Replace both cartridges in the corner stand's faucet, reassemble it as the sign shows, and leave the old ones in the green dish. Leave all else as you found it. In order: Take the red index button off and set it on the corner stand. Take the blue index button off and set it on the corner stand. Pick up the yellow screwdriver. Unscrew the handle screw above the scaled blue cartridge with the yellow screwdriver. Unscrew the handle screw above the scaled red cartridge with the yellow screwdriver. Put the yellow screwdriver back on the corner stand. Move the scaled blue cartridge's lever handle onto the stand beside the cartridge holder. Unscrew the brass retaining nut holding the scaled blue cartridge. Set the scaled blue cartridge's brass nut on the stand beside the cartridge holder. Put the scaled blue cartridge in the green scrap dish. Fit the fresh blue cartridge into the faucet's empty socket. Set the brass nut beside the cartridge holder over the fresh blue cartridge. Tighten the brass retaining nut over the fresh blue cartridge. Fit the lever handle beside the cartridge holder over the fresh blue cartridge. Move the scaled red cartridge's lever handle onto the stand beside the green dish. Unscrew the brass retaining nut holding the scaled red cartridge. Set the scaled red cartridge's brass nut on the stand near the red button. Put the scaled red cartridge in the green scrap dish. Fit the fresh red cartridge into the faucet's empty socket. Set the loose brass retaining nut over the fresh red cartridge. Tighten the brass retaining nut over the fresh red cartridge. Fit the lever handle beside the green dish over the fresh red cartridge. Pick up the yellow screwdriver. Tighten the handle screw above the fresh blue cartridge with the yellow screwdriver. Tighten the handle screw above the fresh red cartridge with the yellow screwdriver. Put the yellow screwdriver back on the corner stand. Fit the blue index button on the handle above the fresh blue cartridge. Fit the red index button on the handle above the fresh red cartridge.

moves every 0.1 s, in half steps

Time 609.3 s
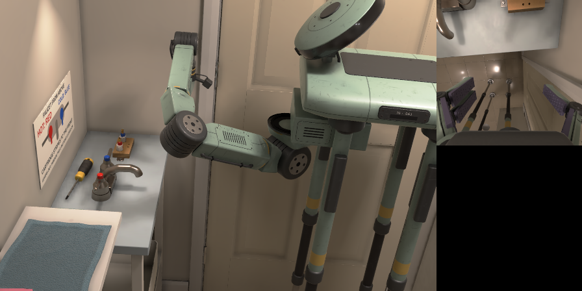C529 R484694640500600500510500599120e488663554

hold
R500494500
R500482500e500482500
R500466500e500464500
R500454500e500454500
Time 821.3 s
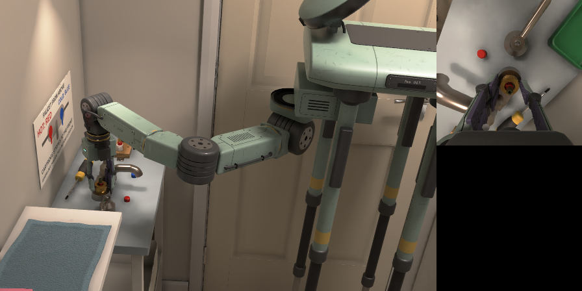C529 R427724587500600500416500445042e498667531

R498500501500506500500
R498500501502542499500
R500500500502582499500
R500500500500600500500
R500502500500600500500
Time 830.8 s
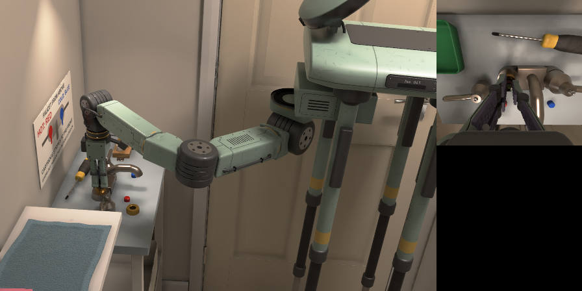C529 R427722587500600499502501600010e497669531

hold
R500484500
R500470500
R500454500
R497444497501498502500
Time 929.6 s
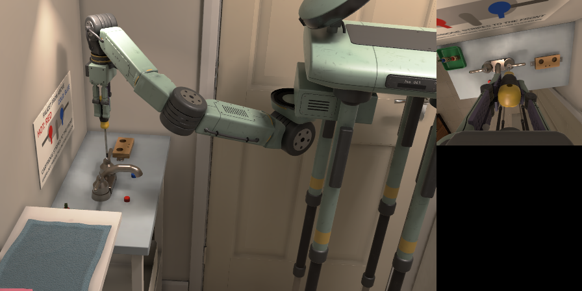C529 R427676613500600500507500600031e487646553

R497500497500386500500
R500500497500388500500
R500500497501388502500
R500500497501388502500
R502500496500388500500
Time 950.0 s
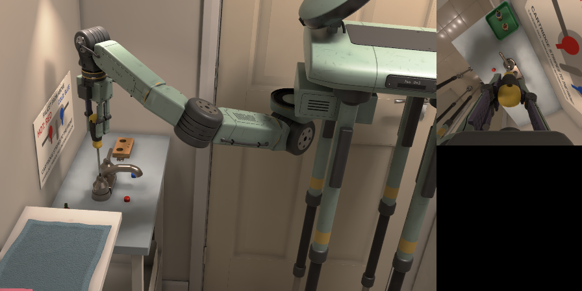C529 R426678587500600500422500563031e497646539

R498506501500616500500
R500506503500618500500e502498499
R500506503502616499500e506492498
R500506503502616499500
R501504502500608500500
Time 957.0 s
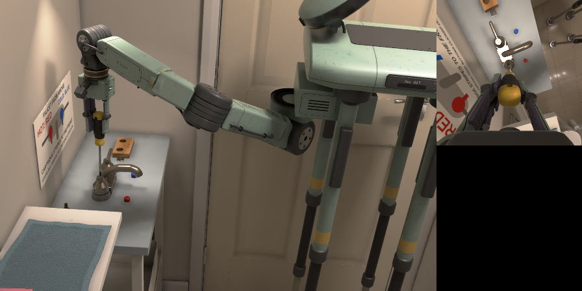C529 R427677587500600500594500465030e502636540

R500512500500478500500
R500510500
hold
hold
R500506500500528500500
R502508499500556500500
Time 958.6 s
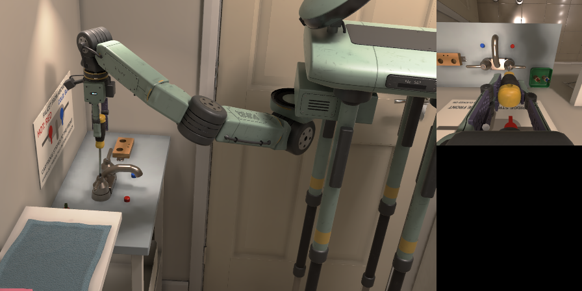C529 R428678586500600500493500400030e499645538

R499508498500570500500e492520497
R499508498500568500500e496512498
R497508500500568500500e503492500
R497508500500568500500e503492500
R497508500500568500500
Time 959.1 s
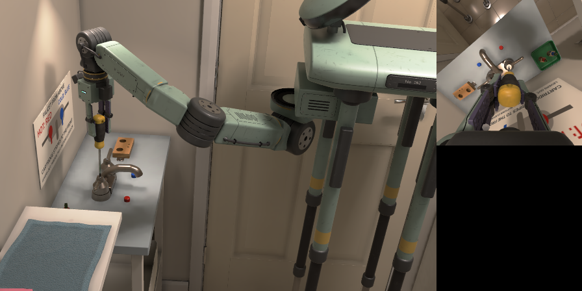C529 R427678586500600500435500424030e498645538

R497508500500566500500
R497508500500552500500
R497508500500536500500
R497508500500528500500
R500500500500490500500
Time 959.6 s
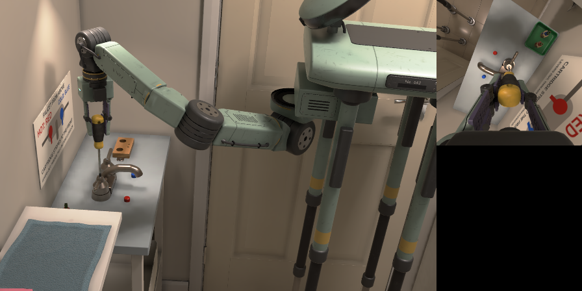C529 R427678586500600500410500456030e497647538

hold
hold
hold
hold
R500472500
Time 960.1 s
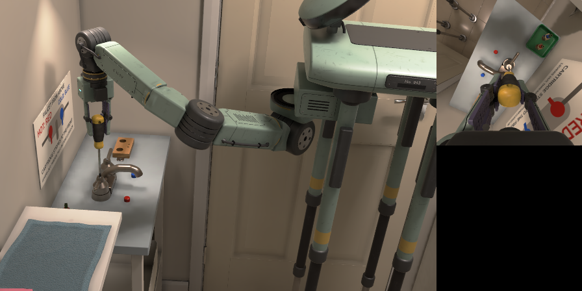C529 R427678586500600500415500448030e498646538

R496448498498506501500
R480450488497528505500
R459468477496554511500
R446490470496572514500
R443508470496576517500
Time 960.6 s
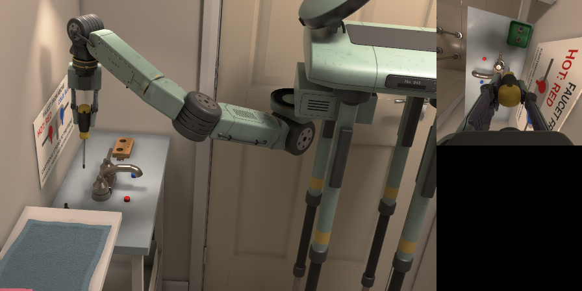C529 R418669581492600499401492489030e496643542

R447538474499560514500
R458566481501538510500
R471592491500518506500
R480602498
R488578502
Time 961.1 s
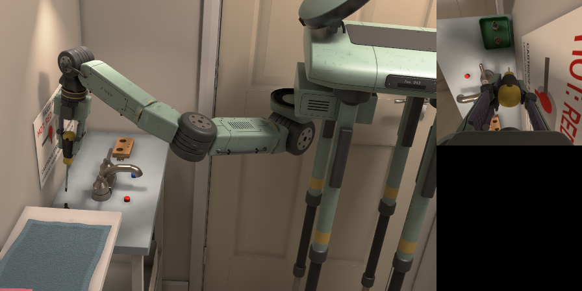C529 R408690578486599502402486514030e494655538

R494548502
R498524501
R500512500
hold
R499500498500500500507
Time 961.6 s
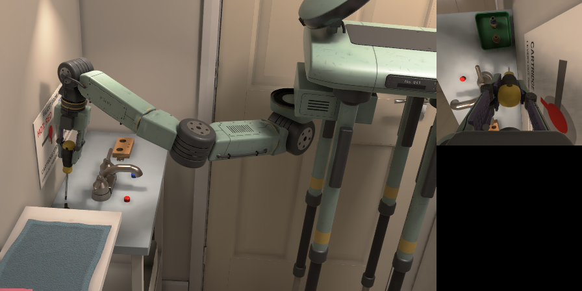C529 R408695578485599502402485514031e494659537

hold
hold
hold
R503500513
R505502527
R505506543
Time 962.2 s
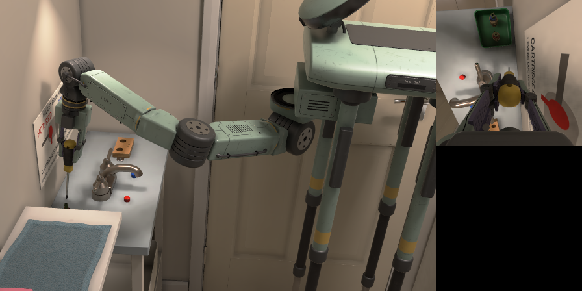C529 R408695581485599502402485513031e494659537

R507510554
R507520560
R505528561
R504540563
R501548560
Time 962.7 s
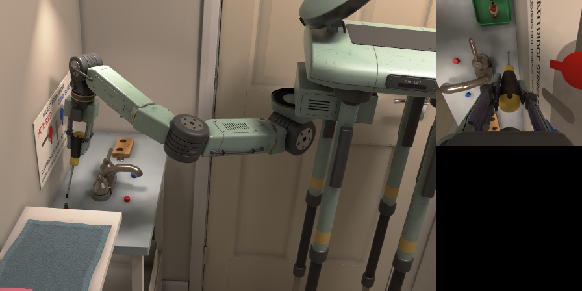C529 R410699597485599501402485514031e489660543

R501552560
R503550556502500499500
R500554550
R498558544
R496560535e485538516
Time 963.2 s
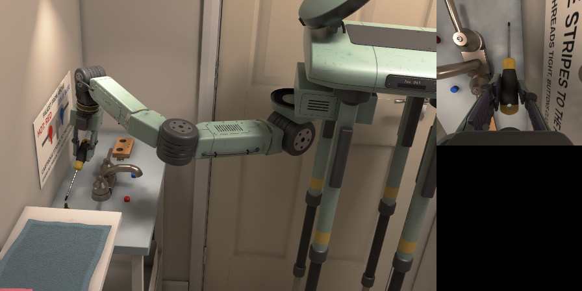C529 R410714611486599501402486514031e484666549

R495560531
R494556521
R495548515
R497540508
R497528505
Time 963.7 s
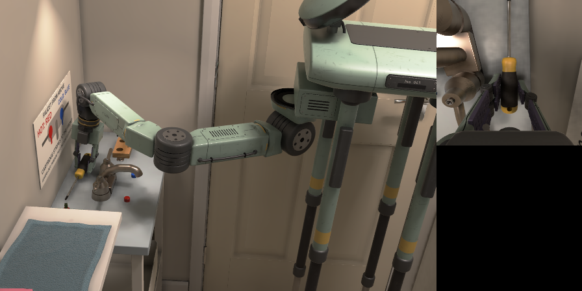C529 R408728617486599501402486514031e481674552

R498514501
hold
R500500500
hold
R500500500500500500515
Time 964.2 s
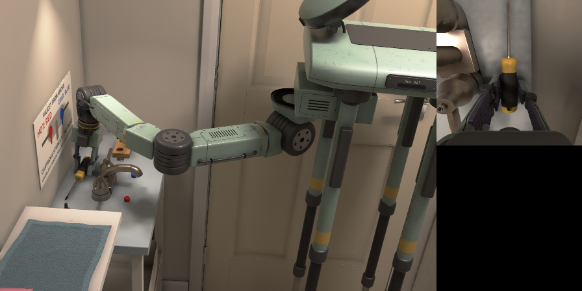C529 R408730617486599502402486514031e481675553

hold
hold
hold
hold
hold
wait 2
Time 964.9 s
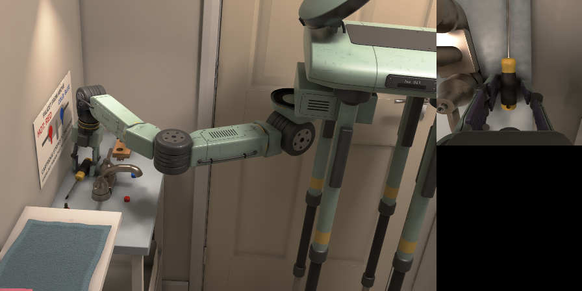C529 R408730617486599502402486514046e481675552

R500462500
R500424500
R506408500
R514416501502506499488
R534442500499536496500
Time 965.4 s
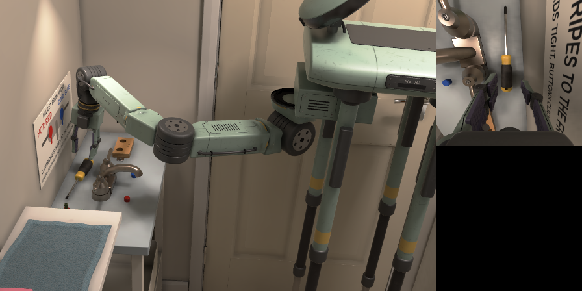C529 R410713617486599502402486515046e482666553

R558470498498568494500
R571490497496582493500
R580498498495588491500
R584502500494590492500e517516470
R582502498494588492500
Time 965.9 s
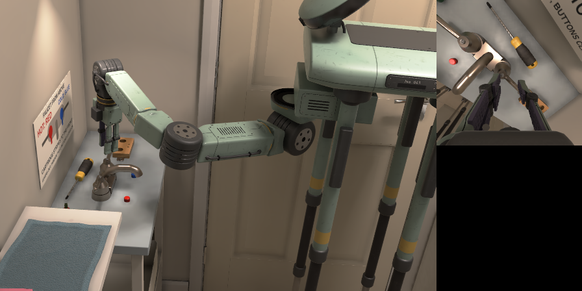C529 R429708616495600505439493579034e487666544

R581504497492588494500e520486475
R578508496490586495500e522474476
R561520498493564498500
R538534499497540497500
R518542500497520497500
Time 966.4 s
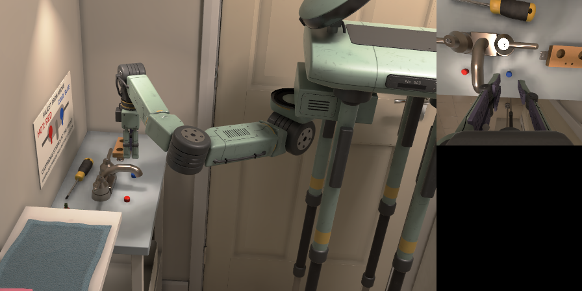C529 R447713616499600501499499600034e492665538

R506538500
R500526500
R500516500
hold
R500502500
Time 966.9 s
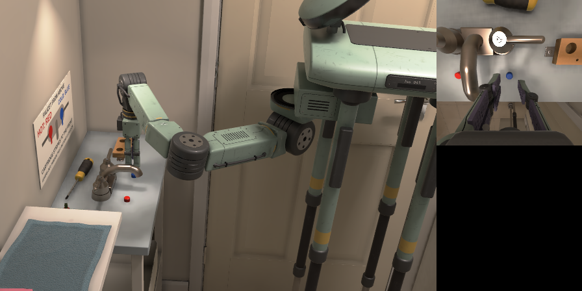C529 R447719616500600500502500600034e492668538

hold
hold
R501532502
R503562503
R501556502
R500534500
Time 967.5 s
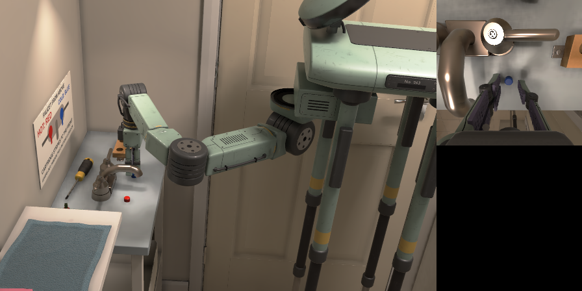C529 R448728616500600500502500600034e491673537

R500520500
R500512500
hold
hold
R500500500500500500466
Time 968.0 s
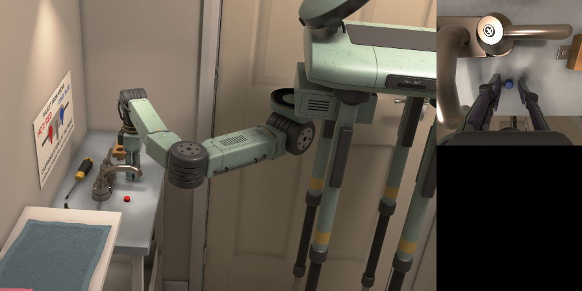C529 R448731616500600500502500600034e491674537

hold
hold
hold
hold
hold
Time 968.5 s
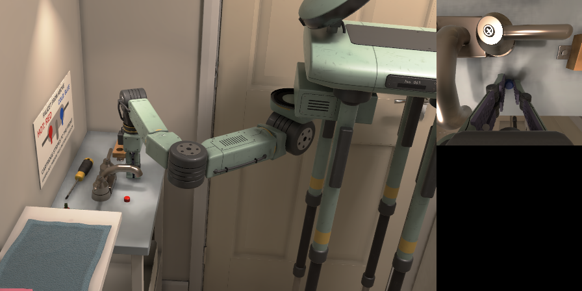C529 R448731616500600500502500600016e491674537

hold
hold
hold
hold
R500458500
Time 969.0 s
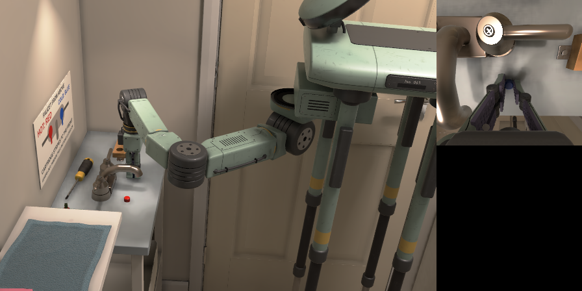C529 R448731616500600500502500600016e491674537

R500416500
R499402498
R487412498
R443444491
R402478484
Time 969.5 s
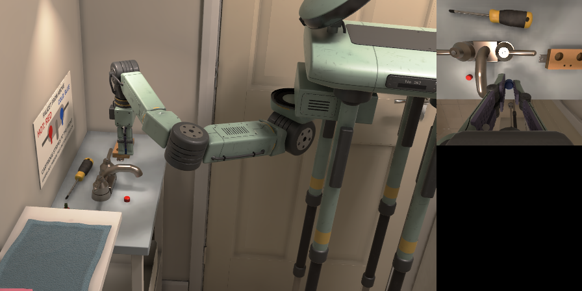C529 R439709615500600500502500600015e490663540

R408506484
R434518488
R466520494
R487516498
R499508498501500502500
